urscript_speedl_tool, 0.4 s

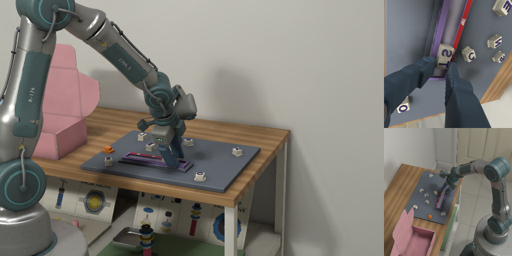R -55 690 1671, 18 90 39, 36 -43 83, 23. Base. Camera 739, -1 34 94, 100 2 0

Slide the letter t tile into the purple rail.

speedl(in_tool([0.000, 0.002, -0.005, 0.00, 0.00, 0.00]), a=5)
rq_move(187)
set_base([0.000, 0.000, 0.000])
